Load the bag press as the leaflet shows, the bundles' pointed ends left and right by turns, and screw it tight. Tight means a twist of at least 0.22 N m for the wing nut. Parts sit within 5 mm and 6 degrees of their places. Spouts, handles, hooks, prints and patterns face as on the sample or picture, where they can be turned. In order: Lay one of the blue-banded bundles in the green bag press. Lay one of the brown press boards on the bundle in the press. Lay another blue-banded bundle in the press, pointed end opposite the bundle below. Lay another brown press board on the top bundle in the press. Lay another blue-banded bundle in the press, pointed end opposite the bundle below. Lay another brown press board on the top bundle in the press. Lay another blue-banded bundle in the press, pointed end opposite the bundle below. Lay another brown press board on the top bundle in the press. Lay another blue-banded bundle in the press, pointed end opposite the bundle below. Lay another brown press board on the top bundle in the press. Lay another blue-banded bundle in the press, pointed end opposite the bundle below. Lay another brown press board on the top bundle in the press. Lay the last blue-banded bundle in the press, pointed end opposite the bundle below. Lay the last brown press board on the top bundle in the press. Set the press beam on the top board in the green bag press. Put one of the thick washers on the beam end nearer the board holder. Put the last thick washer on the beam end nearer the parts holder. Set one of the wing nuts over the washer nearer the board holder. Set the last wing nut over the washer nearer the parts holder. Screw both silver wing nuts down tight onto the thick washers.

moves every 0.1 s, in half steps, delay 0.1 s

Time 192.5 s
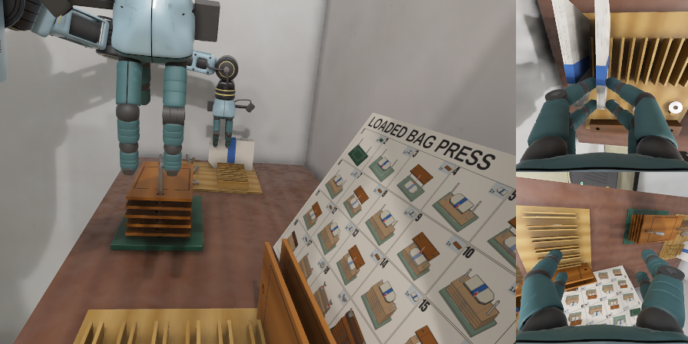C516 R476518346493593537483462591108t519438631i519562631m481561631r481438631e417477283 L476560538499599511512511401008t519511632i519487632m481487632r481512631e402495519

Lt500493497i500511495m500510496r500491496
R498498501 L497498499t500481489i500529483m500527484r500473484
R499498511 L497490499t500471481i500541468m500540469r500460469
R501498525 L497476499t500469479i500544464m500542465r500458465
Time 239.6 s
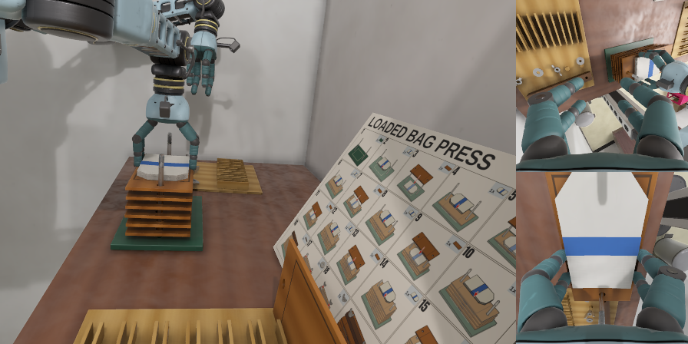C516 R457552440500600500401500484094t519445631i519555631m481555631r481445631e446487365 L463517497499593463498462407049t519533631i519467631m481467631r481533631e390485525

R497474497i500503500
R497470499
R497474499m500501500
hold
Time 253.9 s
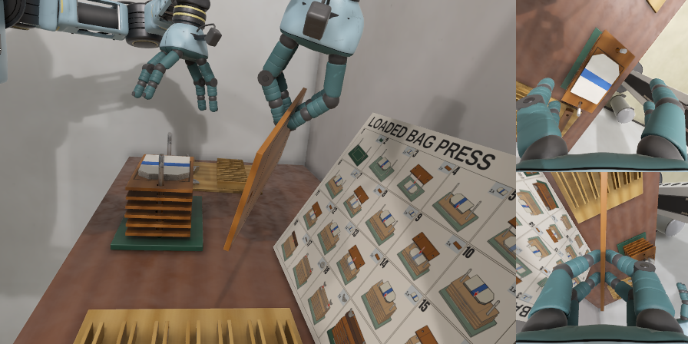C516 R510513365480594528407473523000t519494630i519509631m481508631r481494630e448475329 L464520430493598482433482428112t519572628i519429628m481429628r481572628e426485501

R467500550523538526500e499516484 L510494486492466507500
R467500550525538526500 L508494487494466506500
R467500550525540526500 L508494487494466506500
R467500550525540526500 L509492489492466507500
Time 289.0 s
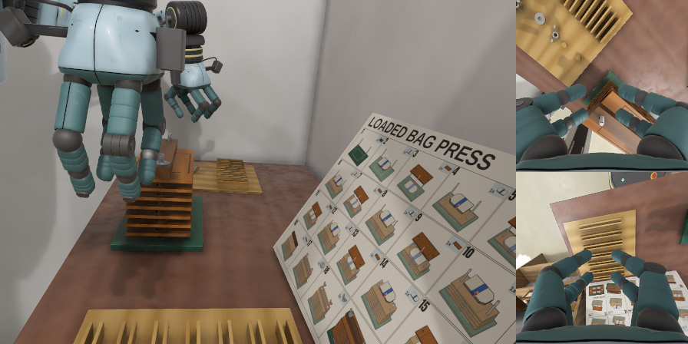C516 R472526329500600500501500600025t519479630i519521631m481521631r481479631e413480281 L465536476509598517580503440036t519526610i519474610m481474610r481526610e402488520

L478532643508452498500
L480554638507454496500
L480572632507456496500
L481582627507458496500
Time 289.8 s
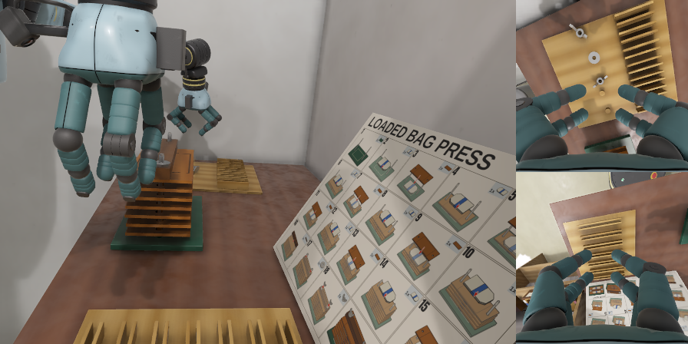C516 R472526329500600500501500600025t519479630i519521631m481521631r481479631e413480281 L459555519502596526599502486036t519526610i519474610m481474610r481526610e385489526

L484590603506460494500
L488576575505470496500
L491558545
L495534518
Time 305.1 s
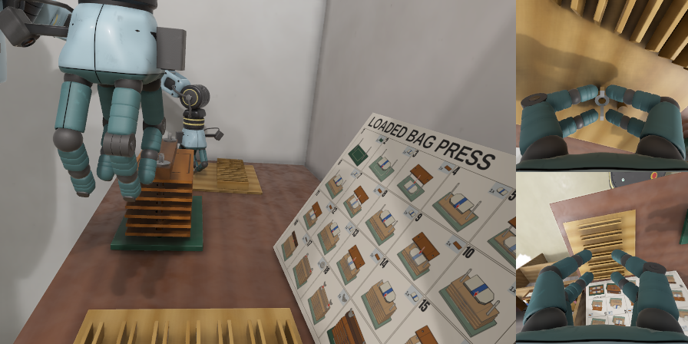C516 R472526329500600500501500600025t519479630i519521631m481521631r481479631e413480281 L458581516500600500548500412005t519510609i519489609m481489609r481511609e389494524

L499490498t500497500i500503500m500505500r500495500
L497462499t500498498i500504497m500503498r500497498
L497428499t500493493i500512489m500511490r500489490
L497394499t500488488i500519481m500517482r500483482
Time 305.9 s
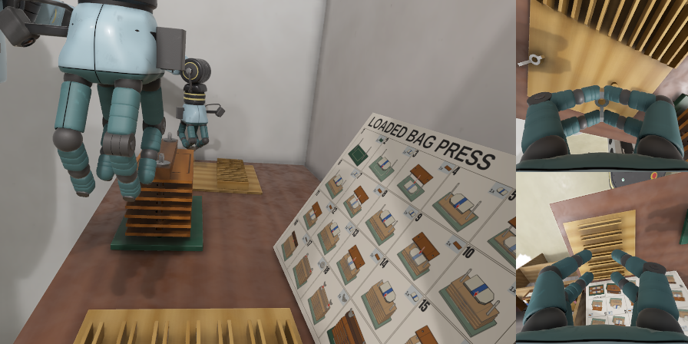C516 R472526329500600500501500600025t519479630i519521631m481521631r481479631e413480281 L458559513501600500548500412000t519507607i519493607m481493607r481507607e384487527

L498382406
L498402385
L498422371
L498450358e569502481
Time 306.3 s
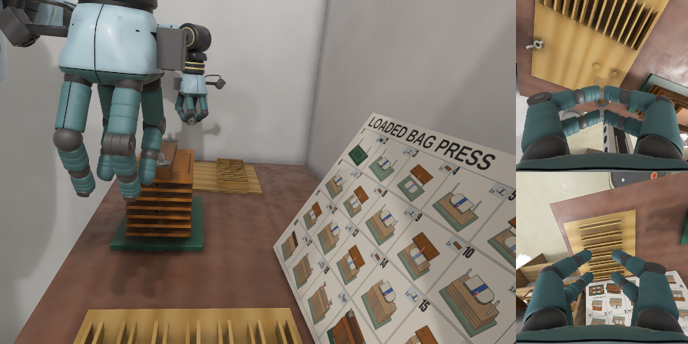C516 R472526329500600500501500600025t519479630i519521631m481521631r481479631e413480281 L458541498501600500548500412000t519507607i519493607m481493607r481507607e387486526

L498472352
L497490348
L496496346
L498498346
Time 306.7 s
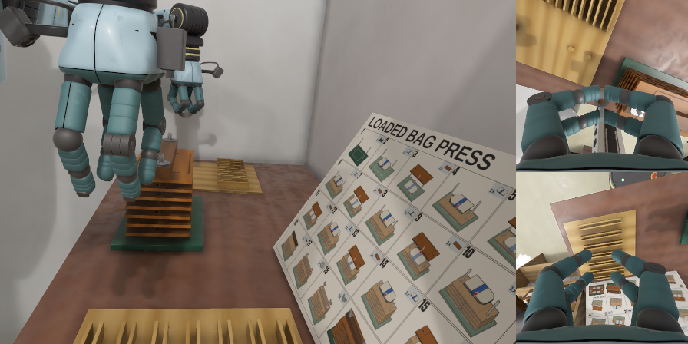C516 R472526329500600500501500600025t519479630i519521631m481521631r481479631e413480281 L458536475500600501548501412000t519507607i519493607m481493607r481507607e400488521

L498498346
L498500346
L496502346e600508417
L496502346e596506405
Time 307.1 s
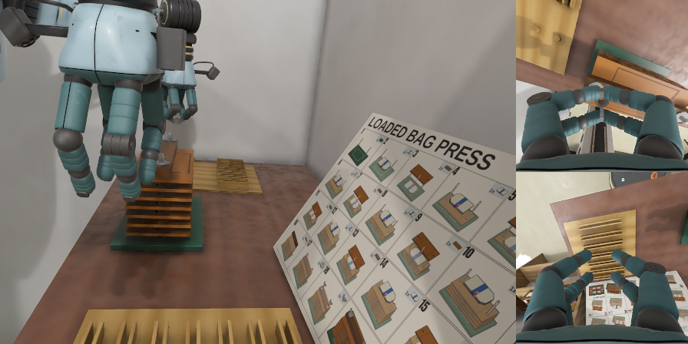C516 R472526329500600500501500600025t519479630i519521631m481521631r481479631e413480281 L458536450500600501548501412000t519507607i519493607m481493607r481507607e417490510

L497502348
L497502348
L497502350
L496504365
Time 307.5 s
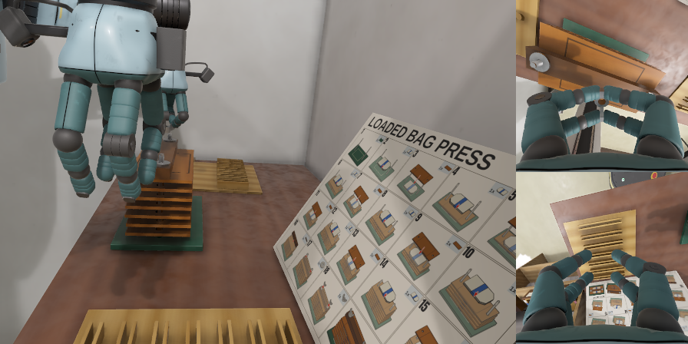C516 R472526328500600500501500600025t519479630i519521631m481521631r481479631e413480281 L458536425499600501548501412000t519507607i519493607m481493607r481507607e431491492

L497504388
L495508422
L494510454
L493510479
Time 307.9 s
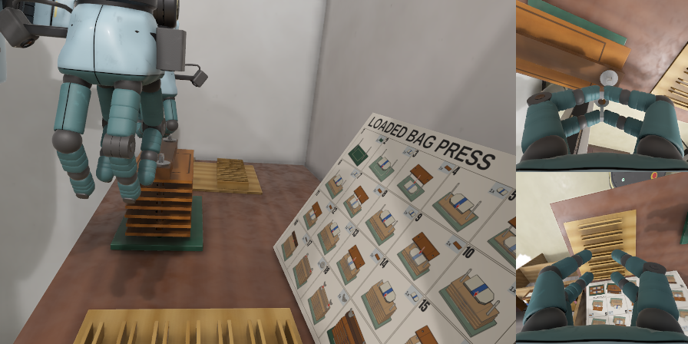C516 R472526328500600500501500600025t519479630i519521631m481521631r481479631e413480281 L458537407499600501548501412000t519507607i519493607m481493607r481507607e436492479

L494508494
hold
hold
L499500503
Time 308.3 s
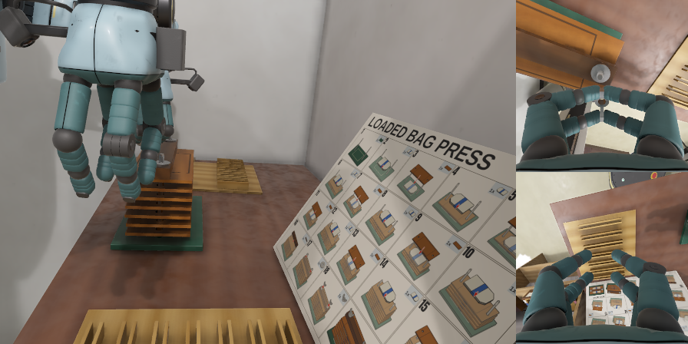C516 R472526328500600500501500600025t519479630i519521631m481521631r481479631e413480281 L457539405500600500548500412000t519507607i519493607m481493607r481507607e437492478

hold
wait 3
L497500505
hold
hold
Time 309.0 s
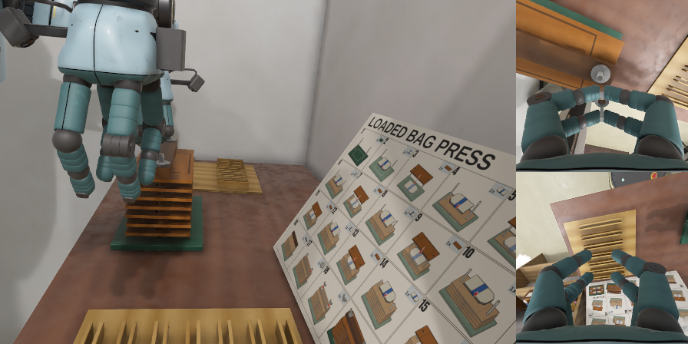C516 R472526328500600500501500600025t519479630i519521631m481521631r481479631e413480281 L457539406500600500548500412000t519507607i519493607m481493607r481507607e436492479

hold
hold
L502500506
L509502510
L518504517497500499500
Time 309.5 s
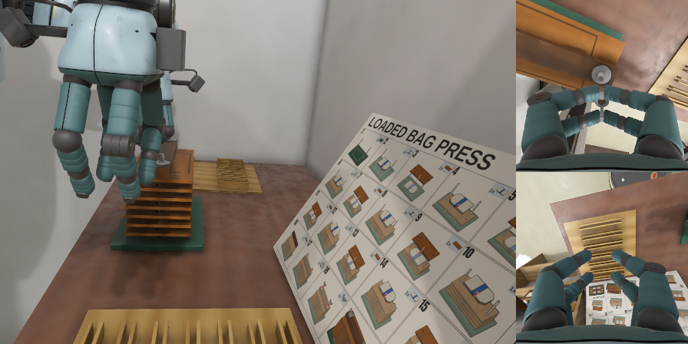C516 R472526328500600500501500600025t519479630i519521631m481521631r481479631e413480281 L458539406500600500548500412000t519507607i519493607m481493607r481507607e436493479

L526508521496500499500
L523508520
L515510514
L506512506
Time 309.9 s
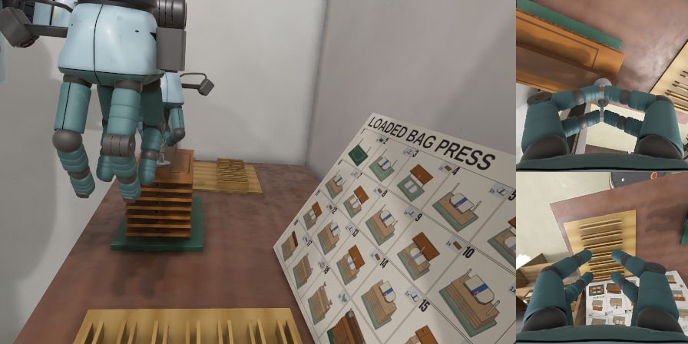C516 R472526328500600500501500600025t519479630i519521631m481521631r481479631e413480281 L462541409500600498548499412000t519507607i519493607m481493607r481507607e435493481

L501518504
L499518503
L497516503
L497510503t500489491m500517483
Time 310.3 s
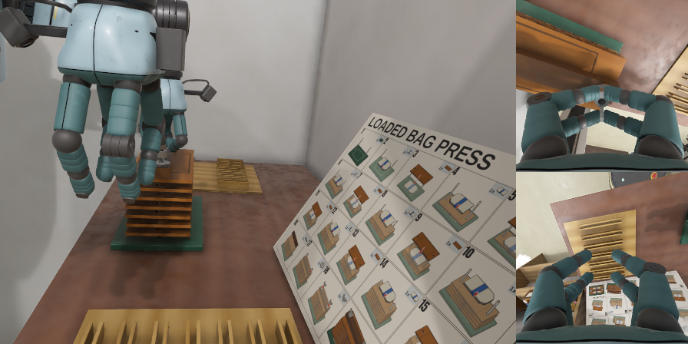C516 R472526328500600500501500600025t519479630i519521631m481521631r481479631e413480281 L462544409500600498548499412000t519507607i519493607m481493607r481507607e435494482

hold
hold
hold
L497502503500516500500
L497502503500532500500
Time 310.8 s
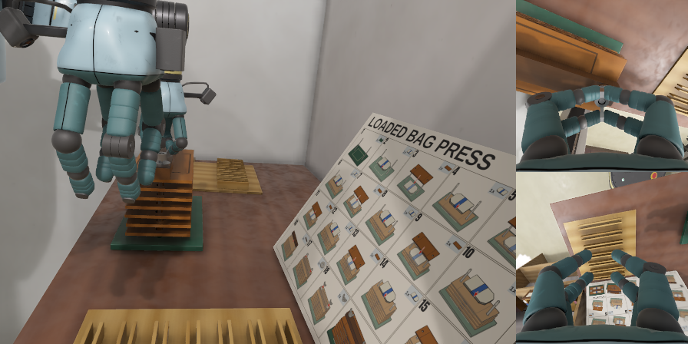C516 R472526328500600500501500600025t519479630i519521631m481521631r481479631e413480281 L462544409500600499547499412000t519507607i519493607m481493607r481507607e435494482

L497502503500546500500
L497502503498550501500
L497502503498538501500
hold
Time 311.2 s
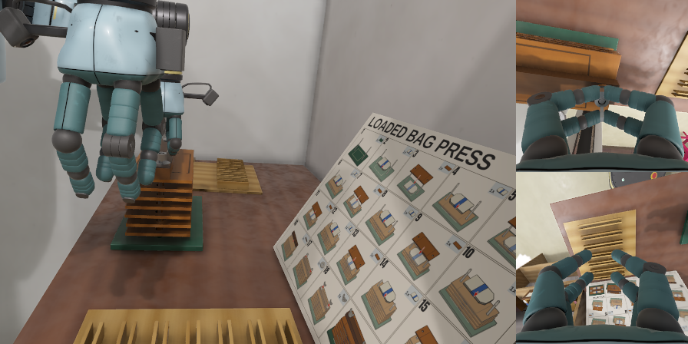C516 R472526328500600500501500600025t519479630i519521631m481521631r481479631e413480281 L462544409499600498524499403000t519507607i519493607m481493607r481507607e435494482

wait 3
L497500505t500492494i500514488m500513488r500486488
Lt500497498i500505496m500505496r500495496
Lt500501500i500499500m500499500r500501500
L497496503t500503500i500497500m500497500r500503500
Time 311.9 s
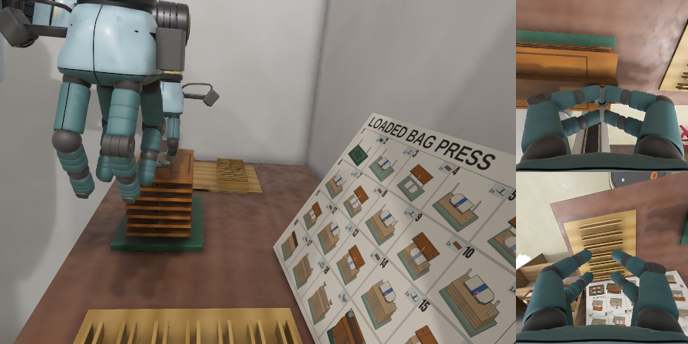C516 R472526328500600500501500600025t519479630i519521631m481521631r481479631e413480281 L462544409499600498521498402000t519508607i519492607m481493607r481508607e435494482

L497480503t500505500i500495500m500495500r500505500
L498462507500502500500t500509500i500490500m500490500r500509500
L496438520502508499500t500510501i500492501m500491501r500510500
L494430540504514501500t500506501m500494501r500506501
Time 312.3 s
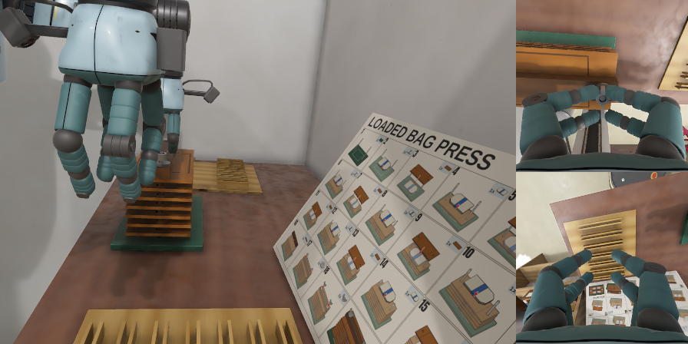C516 R472526328500600500501500600025t519479630i519521631m481521631r481479631e413480281 L462541410499600498520498402013t519515608i519486608m481486607r481514608e435492482

L492442574506522500500t500502501m500498501r500502501
L491468605507526502500i500499501
L490486631507528502500
L489496646509530503500
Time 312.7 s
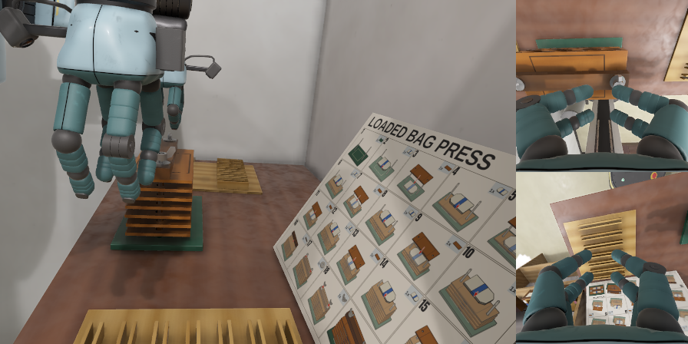C516 R472526328500600500501500600025t519479630i519521631m481521631r481479631e413480281 L461532421499600501509501400020t519519609i519482609m481482608r481518609e431488493

L487500653509530503500
L485500653509530503500
L485500653509530503500
L485500653511530503500
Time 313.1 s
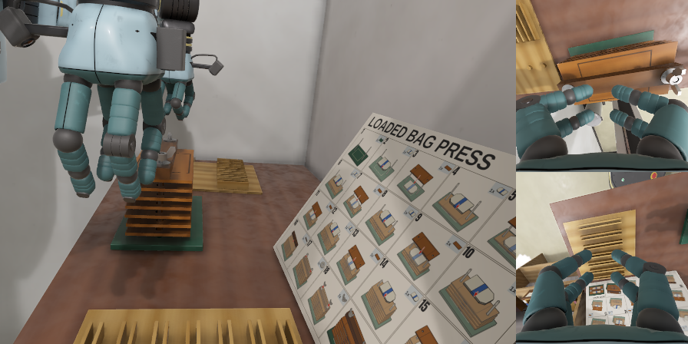C516 R472526328500600500501500600025t519479630i519521631m481521631r481479631e413480281 L460532445499600506492505400021t519518609i519482609m481482609r481518609e419487509

L487500655511530503500
L487500655511530503500
L486500655509530503500
L486500655509530501500
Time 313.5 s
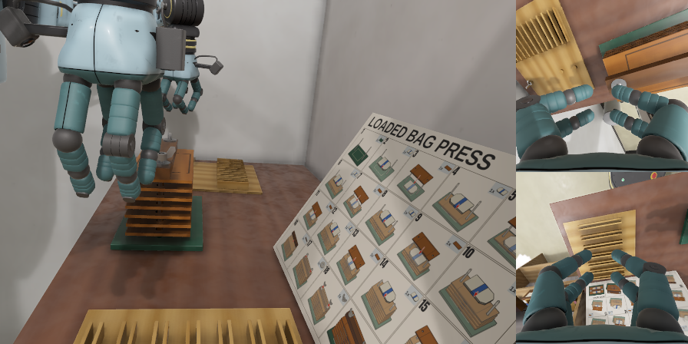C516 R472526329500600500501500600025t519479630i519521631m481521631r481479631e413480281 L458532470499599511475510404021t519518609i519482609m481482609r481518609e404486520

L486504655509530501500
L487510653511530501500
L487530646511528503500
L487550638509526503500
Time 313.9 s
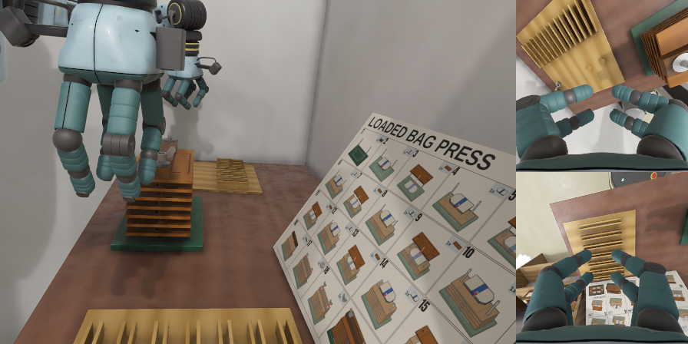C516 R472526329500600500501500600025t519479630i519521631m481521631r481479631e413480281 L456533495500599515460514410021t519518609i519482609m481482609r481518609e389484526

L489570631509526501500
L489582627509524501500
L489590625508524500500
L488592623509524501500
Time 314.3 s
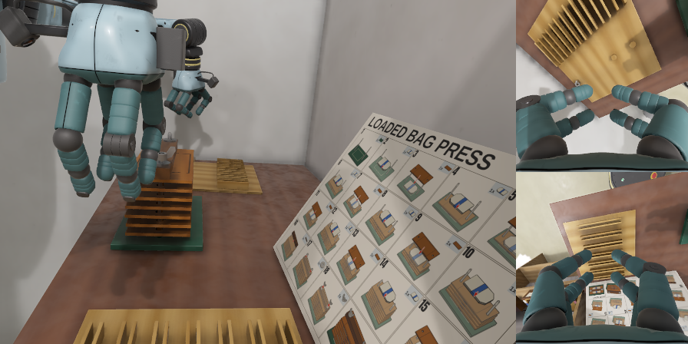C516 R472526329500600500501500600025t519479630i519521631m481521631r481479631e413480281 L455544516501598519447517417021t519518609i519482609m481482609r481518609e380485527

L487594621508524500500
L488596617508524500500
L488598609508522500500
L490594595508520500500
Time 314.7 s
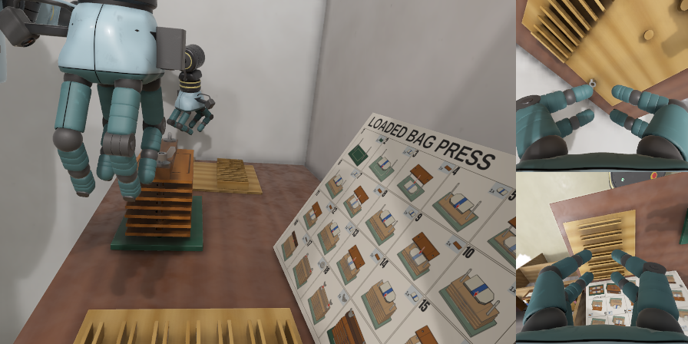C516 R472526329500600500501500600025t519479630i519521631m481521631r481479631e413480281 L453559535503597522437519425021t519518609i519482609m481482609r481518609e378486527

L490578568
L490554543504508499500
L492532521
L493516511
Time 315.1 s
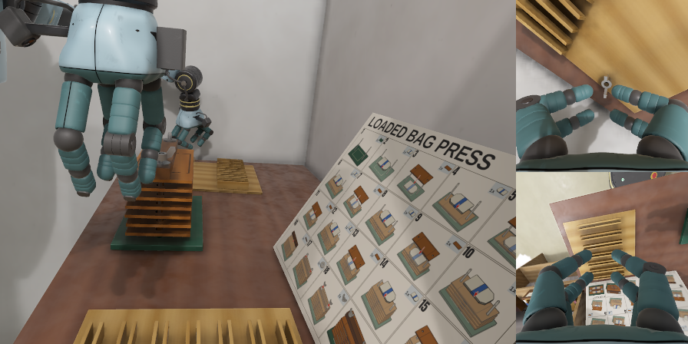C516 R472526329500600500501500600025t519479630i519521631m481521631r481479631e413480281 L452571547505597524431521430021t519518609i519482609m481482609r481518609e379488527

L497506503
hold
hold
hold
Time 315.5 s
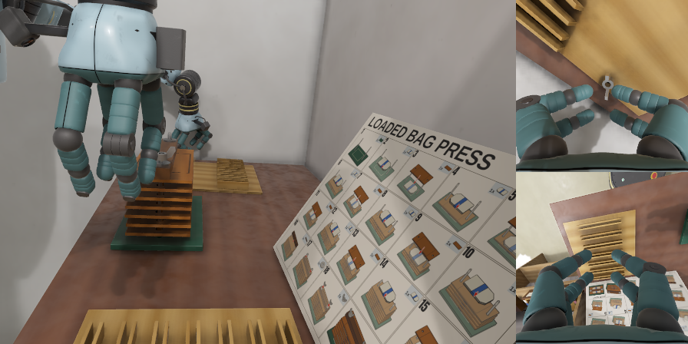C516 R472526329500600500501500600025t519479630i519521631m481521631r481479631e413480281 L452573547505597525431521431021t519518609i519482609m481482609r481518609e379488527

hold
hold
L499498496
L498498494
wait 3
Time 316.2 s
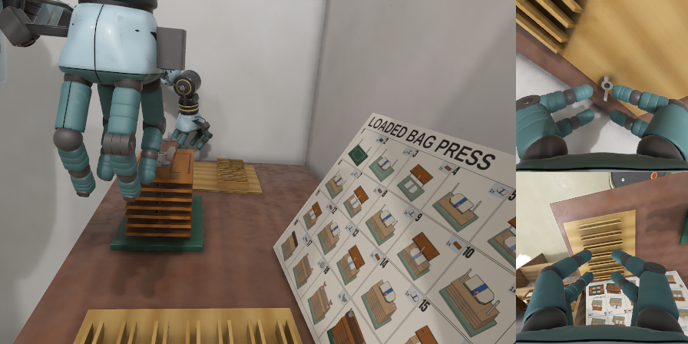C516 R472526329500600500501500600025t519479630i519521631m481521631r481479631e413480281 L452572547505597525431521431021t519518609i519482609m481482609r481518609e379488527

hold
L498506501
L498516501
L497534499
L499546498498500501500
L499546498e522510495
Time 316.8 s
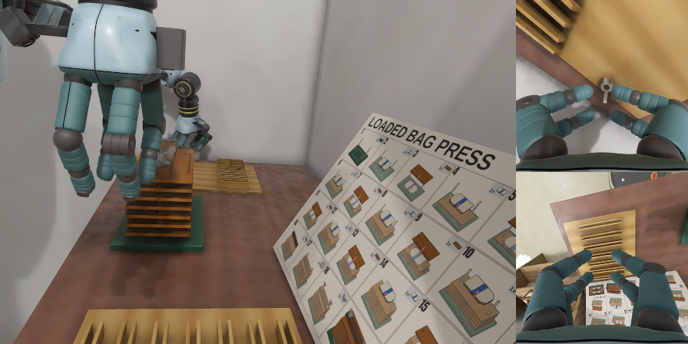C516 R472526329500600500501500600025t519479630i519521631m481521631r481479631e413480281 L452576547505597525431521431021t519518609i519482609m481482609r481518609e381490527

L499536498
L497520499
L497508499
hold
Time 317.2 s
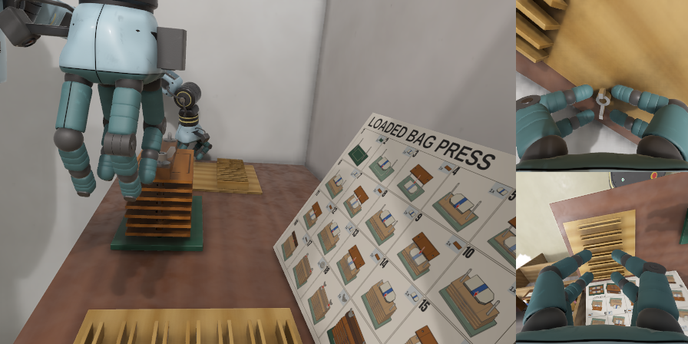C516 R472526329500600500501500600025t519479630i519521631m481521631r481479631e413480281 L452582547505597524431520431021t519518609i519482609m481482609r481518609e383490526

hold
hold
R497500499500490500500 L498500501t500495500i500505500m500504500r500495500
R497498499500480500500 L497502499
R497498499500466500500 Lt500495500i500505500m500504500
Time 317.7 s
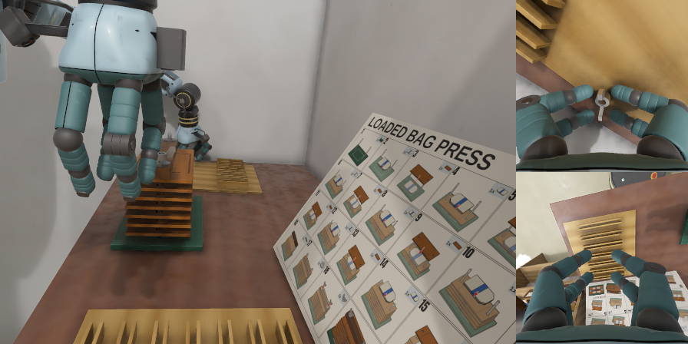C516 R472526329500600500498500600025t519479630i519521631m481521631r481479631e413480281 L452582547505597524431521431017t519516609i519484609m481484609r481516609e383491526

R497498499500458500500 Lt500495500i500505500m500504501r500495500
R497500499500452500500 Lt500495500i500505500m500504500r500495500
R497500499500450500500 Lt500495500i500505500m500505500r500495500
R497500499500448500500 L500498500t500495500i500505500m500505500r500495500
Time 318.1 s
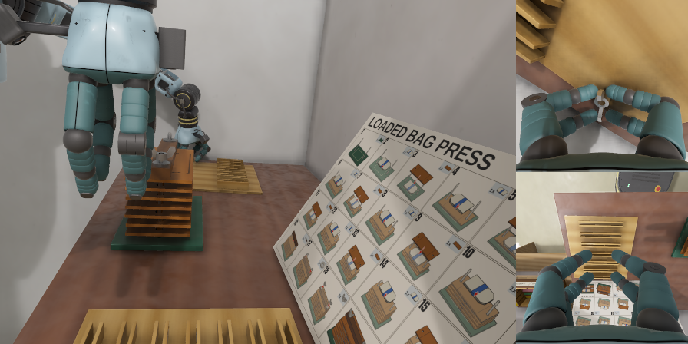C516 R472526329500600500475500597025t519479630i519521631m481521631r481479631e413480281 L452582547505597524431521431005t519510609i519489609m481488609r481511609e383491526

R497500499500448500500 L500494500t500500501i500501500m500505500r500495500
R497500499500450500500 L500470500t500498498i500504497m500503498r500497498
R499500498500450500500 L497442499t500492493i500512489m500511490r500489490
R499498498500450500500 L497406499t500487488i500519482m500517483r500483482
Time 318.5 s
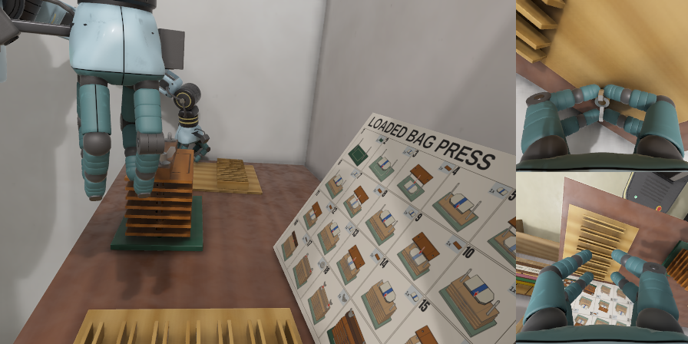C516 R472526329500600500449500586025t519479630i519521631m481521631r481479631e413481281 L452580547505597524431521431002t519509609i519491609m481491609r481508610e382490527

R497498499502448499500 L499380496500498500500t500487488i500519481m500518481r500481480
R497498499502448499500 L498364486498486501500i500518483m500517484r500482482
R497500499500450500500 L497356471498474501500t500488490r500483483
R497500499500452500500 L497358451496462501500
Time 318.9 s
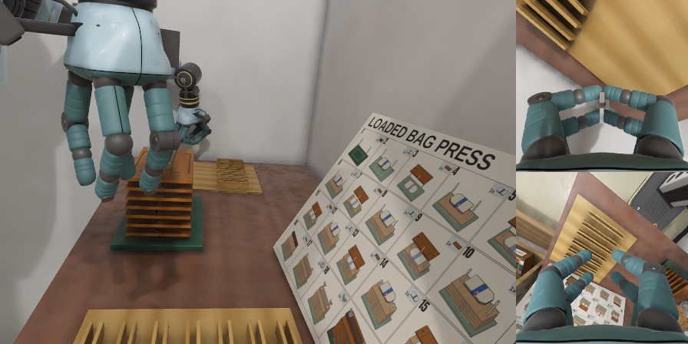C516 R472526329500600500426500568025t519479630i519521631m481521631r481479631e413481281 L452562546504597524434521428000t519507607i519493607m481493607r481507607e376485528

R497500499500454500500 L500366433496456501500
R497500499500452500500 L499380416494454500500
R497500499500450500500 L500398406494452500500
R497500499500450500500e500494500 L498432398492450500500e520500498
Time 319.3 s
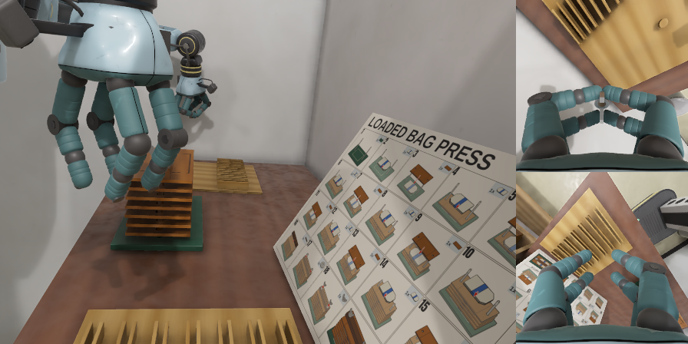C516 R472526329500600500411500546025t519479630i519521631m481521631r481479631e413481281 L452541535500598522452519414000t519507607i519493607m481493607r481507607e376483528

R498498501500450500500 L497462396492448500500e537502499
R500498500500450500500 L499486396492448500500e539504496
R500498500500450500500 L499494396492448500500e541504496
R497500499500450500500 L499498396494448500500e542504493
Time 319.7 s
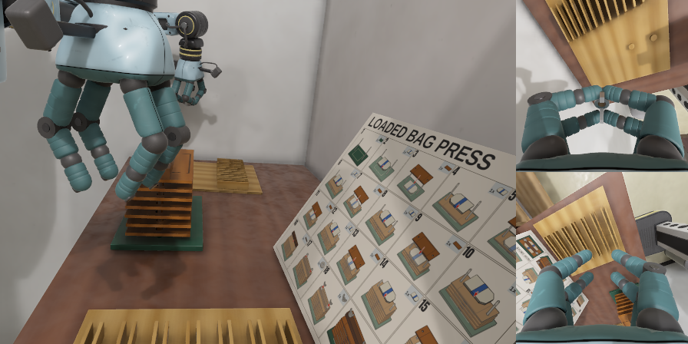C516 R472526329499600500402500519025t519479630i519521631m481521631r481479631e413480281 L452534519495598517478515404000t519507607i519493607m481493607r481507607e381483527

R497500499502448499500 L497498396494448500500
R497500499502448499500 L497500396492448500500
R496498501500450500500 L497500396492450500500
R495498510499452498500 L497500396492450500500
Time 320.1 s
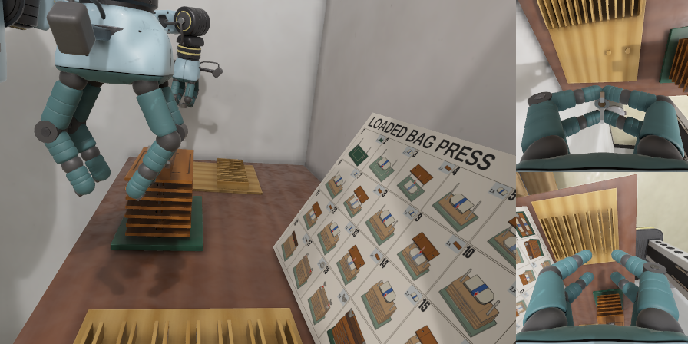C516 R472526329500600500401500490025t519479630i519521631m481521631r481479631e413480281 L452534502491599511507512401000t519507607i519493607m481493607r481507607e388484526

R493498525499458498500 L498498398491450499500
R491500553500470500500 L498500398493448498500
R488500583500482500500 L498500398493448498500
R484500612 L498504398492450500500
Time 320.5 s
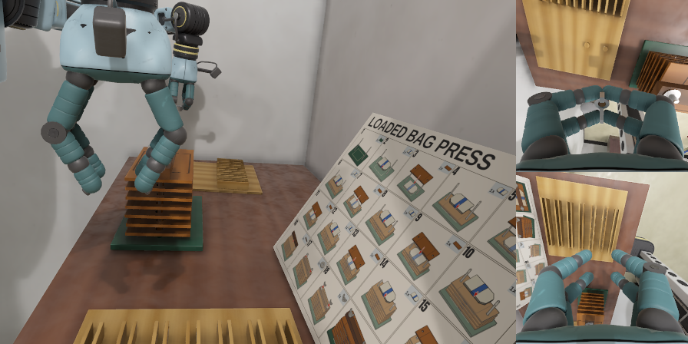C516 R471526334500600500405500468025t519479630i519521631m481521631r481479631e417481283 L452534485489599505534508406000t519507607i519493607m481493607r481507607e395485524

R481498634 L498506400492450500500e547506481
R478498645e583492571 L496508401491450499500
R478498651 L496508401493450498500
R478498651 L496510407493450498500
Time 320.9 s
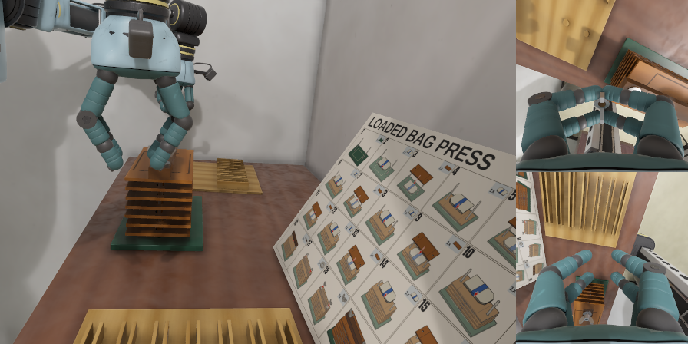C516 R469526355500600499406500466025t519479630i519521631m481521631r481479631e430480293 L452536469489599498559505419000t519507607i519493607m481493607r481507607e402487521

R476498652 L496510413491450499500
R476500652 L496512432491450499500
R476500652e566496618 L497510451491452499500
R478500651e556492625 L495512470494464500500e505502496
